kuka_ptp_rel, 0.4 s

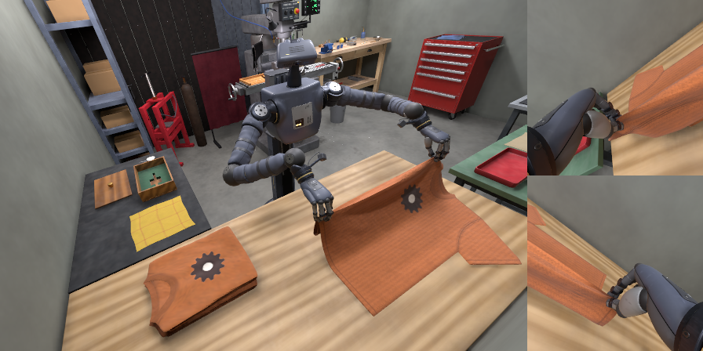R joints 48 47 -33 105 36 -74 35, 639 -282 975, 28 0 -96, 96 1 28, 1, tips 16 35 125, 21 50 126, 9 52 127, -13 48 122, -28 49 110. L joints 60 60 -52 106 43 -63 44, 633 314 975, 29 1 -96, -96 -1 -29, 1, tips 16 -38 126, 21 -53 126, 6 -55 127, -13 -47 121, -28 -49 110. Torso joints 636. Base. Camera 1058 -684 1576, -73 33 -59, 47 87 -10

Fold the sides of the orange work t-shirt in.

R: PTP_REL {A1 -4.91, A2 2.39, A3 0.71, A4 4.45, A5 -2.07, A6 1.80, A7 2.72}
R: GRIP(0.0)
L: PTP_REL {A1 -4.19, A2 3.15, A3 0.15, A4 4.32, A5 -2.80, A6 2.50, A7 3.88}
L: GRIP(0.0)
